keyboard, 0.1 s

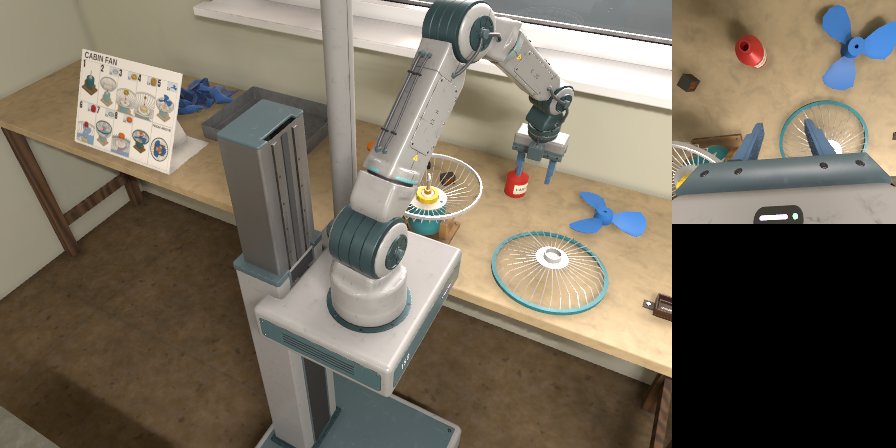R 436 812 1071, 5 99 9, 85 0 -53, 58. Base. Camera 1753, -3 66 75, 100 5 0

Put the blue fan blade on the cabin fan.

> d23 f8 i1 q1
